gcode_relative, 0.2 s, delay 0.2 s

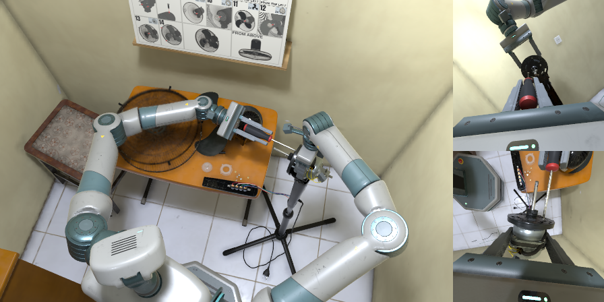R 640 -182 984, 0 -2 -100, 100 -2 0, 81. L 668 -17 984, 1 -100 2, -91 -2 -42, 30. Base. Camera 37 -263 2259, 36 24 -90, 50 -87 -3

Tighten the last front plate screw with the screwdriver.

T1 G91 G1 X0.0 Y0.0 Z0.0 A0.0 B0.0 C0.0 S71.5
T2 G91 G1 X0.4 Y-0.3 Z-0.3 A0.0 B-22.2 C0.4 S20.1
